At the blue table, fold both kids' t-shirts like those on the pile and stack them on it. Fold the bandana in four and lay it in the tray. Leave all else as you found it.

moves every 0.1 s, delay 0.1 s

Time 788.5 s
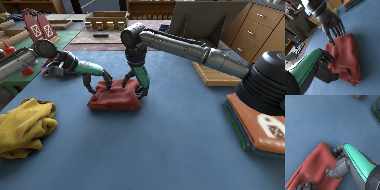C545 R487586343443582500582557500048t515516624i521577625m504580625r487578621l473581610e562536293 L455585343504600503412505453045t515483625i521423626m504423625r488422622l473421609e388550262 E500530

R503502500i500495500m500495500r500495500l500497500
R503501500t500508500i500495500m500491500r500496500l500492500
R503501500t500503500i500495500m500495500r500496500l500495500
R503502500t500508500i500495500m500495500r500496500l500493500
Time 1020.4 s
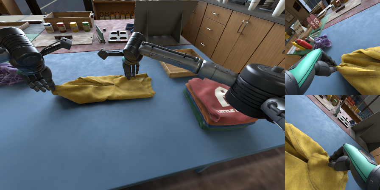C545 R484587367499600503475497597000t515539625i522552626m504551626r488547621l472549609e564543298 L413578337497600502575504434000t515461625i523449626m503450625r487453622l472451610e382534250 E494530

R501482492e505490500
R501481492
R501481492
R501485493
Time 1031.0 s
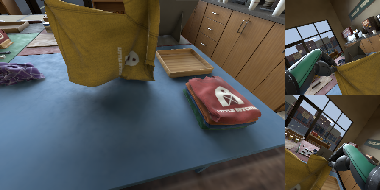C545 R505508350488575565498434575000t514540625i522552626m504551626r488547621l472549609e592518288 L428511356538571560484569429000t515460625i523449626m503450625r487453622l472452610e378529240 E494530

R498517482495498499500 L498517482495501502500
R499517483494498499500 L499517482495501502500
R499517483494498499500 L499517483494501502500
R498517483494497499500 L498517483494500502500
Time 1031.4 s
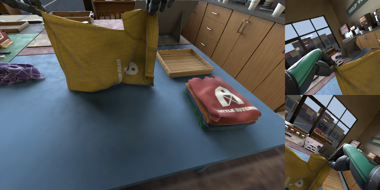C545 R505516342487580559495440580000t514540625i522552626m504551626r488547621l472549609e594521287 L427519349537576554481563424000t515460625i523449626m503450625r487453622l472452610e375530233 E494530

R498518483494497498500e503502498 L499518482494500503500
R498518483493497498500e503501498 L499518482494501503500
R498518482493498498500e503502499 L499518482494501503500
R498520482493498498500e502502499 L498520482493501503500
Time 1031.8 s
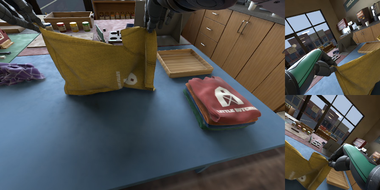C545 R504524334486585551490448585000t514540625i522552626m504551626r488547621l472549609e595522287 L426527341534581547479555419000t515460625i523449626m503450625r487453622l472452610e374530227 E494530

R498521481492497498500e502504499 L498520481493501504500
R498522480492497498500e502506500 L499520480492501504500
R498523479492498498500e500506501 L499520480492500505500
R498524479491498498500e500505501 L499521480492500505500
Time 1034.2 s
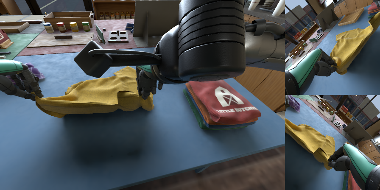C545 R502556305496600508474491596000t514540625i522552626m504551626r488547621l472549609e593530289 L424563309510599510465513407000t515460625i523449626m503450625r487453622l472452610e373531208 E494530

R499511489493498498500e498501501 L500523481494502505500
R499509490493498498500e497501501 L500521482494501505500
R499508492494498497500e496504503 L500519485495501505500
R499506494495499498500e496502502 L500515487496501504500
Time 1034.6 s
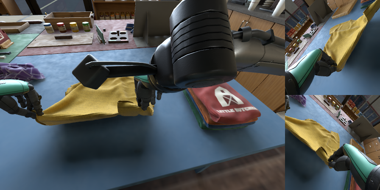C545 R501561300500600498471502596000t515540625i522552626m504551626r488547621l472549609e592531289 L424573301503600501463502407000t515460625i523449626m503450625r487453622l472452610e373531204 E494530

R499506495496499499500 L500513490497501503500
R500503496498500499500 L500509493498501502500
R500501498499500499500 L500504496
R500500499 L500501498
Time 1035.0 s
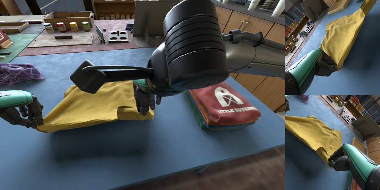C545 R501563298502600494471507595000t515540625i522552626m504551626r488547621l472549609e591532290 L424578297499600497461497408000t515460625i523449626m503450625r487453622l472452610e374530202 E494530

hold
hold
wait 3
R499498504500501500500 L500499501499498500500
R498496509 L499498503499495501500
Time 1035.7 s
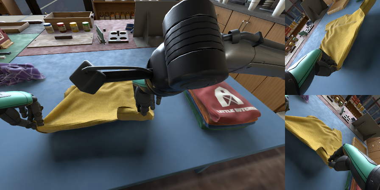C545 R501563299502600493471507595000t515540625i522552626m504551626r488547621l472549609e591532290 L424578297499600497462496407000t515460625i523449626m503450625r487453622l472452610e374530202 E494530

R497495513499502500500 L498498504499492501500
R496495516499503500500 L498498505499490501500
R495495519500504500500 L498498505498488501500
R495495521500505500500 L498498506498487500500
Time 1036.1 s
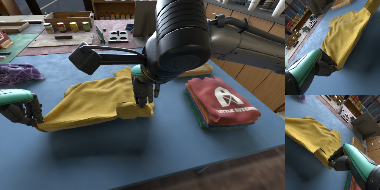C545 R500561304502600492474508596000t515540625i522552626m504551626r488547621l472549609e589531291 L423577299498600495473495404000t515460625i523449626m503450625r487453622l472452610e373531204 E494530

R495496521499505500500 L498499507498487500500
R495497521499504500500 L498499507498488501500
R495500522500504500500 L497500507498488501500
R495502523500505500500 L497500507498487500500
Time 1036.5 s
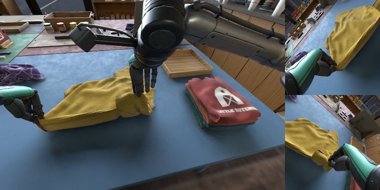C545 R497559313502600491480509598000t514540625i522552626m504551626r488547621l472549609e585531293 L422577301499600491492491401000t515460625i523449626m503450625r487453622l472452610e373531210 E494530

R495505523499505500500e490500504 L498501508498487500500
R495508524498505500500e492499503 L497502509498487501500
R495509525498505500500 L497503510498486501500
R495510524499505500500 L498502509499486500500
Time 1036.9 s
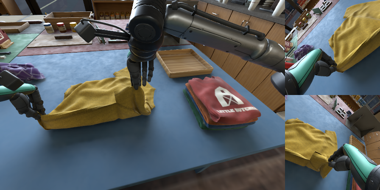C545 R495562324501599488488512599000t514540625i522552626m504551626r488547621l472549609e581531294 L421578305501599488511488401000t515460625i523449626m503450625r487453622l472452610e373533216 E494530

R495511522499505500500 L498503508499487500500
R496512520499504500500 L497503508499488500500
R497513519499503500500 L497504508499489500500
R496515518499503500500 L498505508499490500500e502500513
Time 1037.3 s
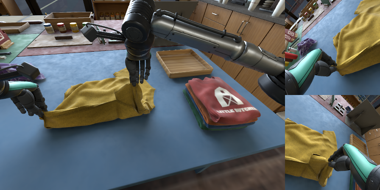C545 R493568333501599486494514599000t514540625i522552626m504551626r488547621l472549609e577533296 L420579309504599487530486406000t515460625i523449626m503450625r487453622l472452610e373534222 E494530

R496517518499503500500 L498506507499490500500
R496519517499503500500 L497506508499489500500
R497520516 L497508507499489499500
R497520515500502501500 L498508507499490499500
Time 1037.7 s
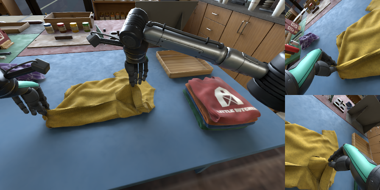C545 R491575341501599484498516599000t514540625i522552626m504551626r488547621l472549609e573536297 L419582312507599486544485412000t515460625i523449626m503450625r487453622l472452610e374535227 E494530

R497519513500502501500 L498508506499492500500
R498518511499502500500 L498507505499493500500
R498514509 L499505504500494500500
R499511506e497501501 L499504503500496500500
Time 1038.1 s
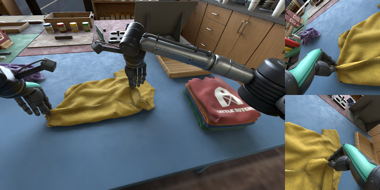C545 R490583346500598482501518598000t514540625i522552626m504551626r488547621l472549609e570539297 L418585314509599486554483418000t515460625i523449626m503450625r487453622l472452610e375536231 E494530

L499502501500498500500
R500501500
hold
hold
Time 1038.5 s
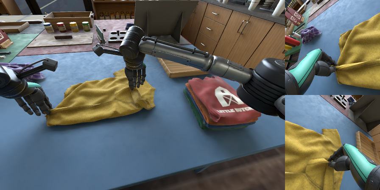C545 R490585347500598483501517598000t514540625i522552626m504551626r488547621l472549609e569539297 L418586315510599486557483419000t515460625i523449626m503450625r487453622l472452610e375537232 E494530

R500500501501500500500
R500500502503500500500t502516494i498490496m500496498r500501500l500501501
R500500502504500500500t501504498i499500499m500503499r500508500l500506501
R500500503505500500500t501501499i499501499m500502499r500506500
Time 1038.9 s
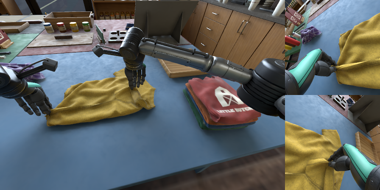C545 R489585347500599485501515599000t514540625i522552626m504551626r488548621l472550609e569539297 L418586315510599486557483419000t515460625i523449626m503450625r487453622l472452610e375537232 E494530

R500500504506500500500t501495500i499506499m501508500r500510500l500512501
R500501504506499500500t501498500i499502499m500503500r500503500l500504500
R500501504506499500500t501492500i499507499m500508500r500507500l500507500
R500501505507499500500t500497500i500502500m500502500r500502500l500501499
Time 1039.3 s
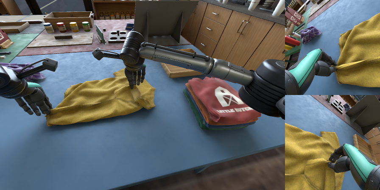C545 R490586350500600494500506600005t515537625i521557625m504557625r488557621l472559610e570540297 L418586315510599486557483419000t515460625i523449626m503450625r487453622l472452610e375537232 E494530

R499500506507499500500t500493500i500507500m500507500r500507500l501506499
R499500506506499500500t500498500i501502501m500502501r500503500l500503499
R499500507506499500500t500493500i500507500m500507500r500508500l500508500
R500500507507499500500t500498500i500501500m500501500r500502500l500503500
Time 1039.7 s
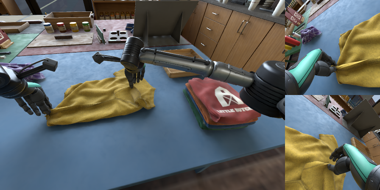C545 R489586353500600504498496600017t515531625i521563626m504563626r488563621l472565609e571540297 L418586315510599486557483419000t515460625i523449626m503450625r487453622l472452610e375537232 E494530

R500500507507498500500t500493500i500506500m500506500r500507500l500507500
R499500507506498500500t500499500i500501500m500501500r500501500l500501500
R500500505504498500500t500494500i500507500m500507500r500506500l500507500
R501499503503498500500t500499500i500501500m500501500r500501500l500501500
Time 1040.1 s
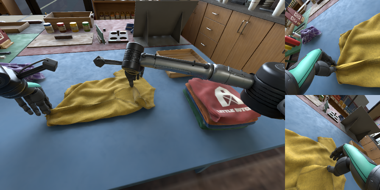C545 R489586356500599512496488599027t515526625i521568625m504568625r488568621l472570609e572541297 L418586315510599486557483419000t515460625i523449626m503450625r487453622l472452610e375537232 E494530

R502496502502496500500t500494500i500506500m500506500r500506500l500506500
R504492500500494500500t500498500i500501500m500501500r500501500l500501500
R506487500500491500500t500493500i500507500m500507500r500506500l500507500
R508483500500489500500r500505500e518490495
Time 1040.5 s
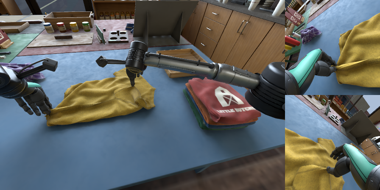C545 R490584357499599514489486598035t515522625i521572625m504572625r488572621l472574609e574540296 L418586315510599486557483419000t515460625i523449626m503450625r487453622l472452610e375537232 E494530

R509481498499487500500
R511482498499486500500t500499500i500501500m500500499r500501500l501500500
R511485498499486500500t500499500i500501500m500501500r500501500l500501500
R510488498499486500500
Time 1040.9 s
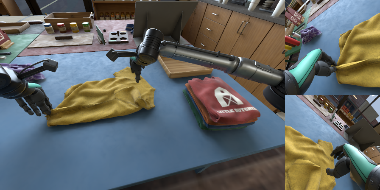C545 R495576356496599512468487594044t515517625i521577626m504576625r488577621l473579609e584537294 L418586315510599486557483419000t515460625i523449626m503450625r487453622l472452610e375537233 E494530

R510492496499486500500
R510496494499485500500
R511497491499485500500
R512497488499484500500
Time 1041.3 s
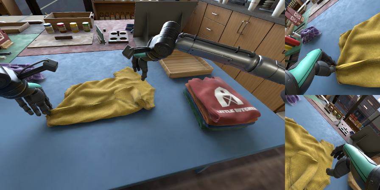C545 R498574354494599510451488586045t515517625i521577626m504577625r488578621l472580609e589536291 L418586315510599486557483419000t515460625i523449626m503450625r487453622l472452610e375537232 E494530

R513498485499483499500
R513498484499483499500e519497488
R513498482499483499500
R513498481499482499500
